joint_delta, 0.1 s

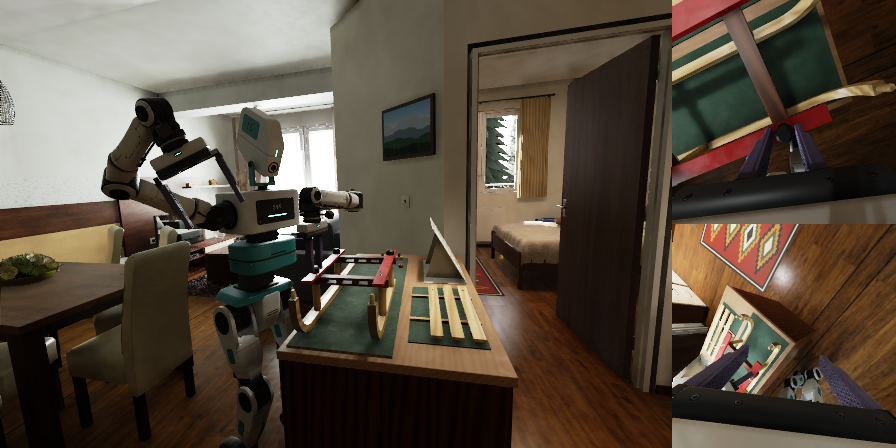R joints -5 115 32 80 -49 101 -129, 407 -435 445, 26 32 -91, -60 -69 -42, 128. L joints 93 4 -82 94 -86 99 -84, 383 -50 199, 0 1 -100, 11 -99 -1, 41. Torso joints 389. Base. Camera 1105 -858 504, -60 79 -14, 80 60 -5

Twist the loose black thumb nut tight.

L504500495498506496751500 B500500500
